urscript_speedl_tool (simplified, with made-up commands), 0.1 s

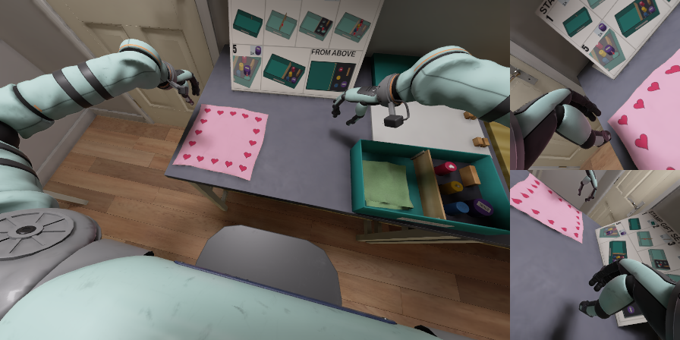R 230 392 329, -2 100 1, -67 -2 74, 28, tips 12 19 105, 18 60 105, 3 60 106. L -223 407 446, 0 100 2, -24 2 -97, 28, tips 13 -19 104, 17 -60 105, 3 -60 105. Base. Head 13 54. Camera 488, -4 91 40, 100 5 0

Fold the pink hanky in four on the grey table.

right: speedl(in_tool([0.122, 0.193, 0.005, 0.02, 0.00, 0.47]), a=5)
right: rq_move(160)
right: set_thumb([0.000, 0.000, 0.000])
right: set_index([0.000, 0.000, 0.000])
right: set_middle([0.000, 0.000, 0.000])
left: speedl(in_tool([-0.002, -0.028, 0.041, 0.00, 0.00, 0.00]), a=5)
left: rq_move(162)
left: set_thumb([0.000, 0.000, 0.000])
left: set_index([0.000, 0.000, 0.000])
left: set_middle([0.000, 0.000, 0.000])
set_base([0.000, 0.000, 0.00])
set_head([0.00, 0.00])
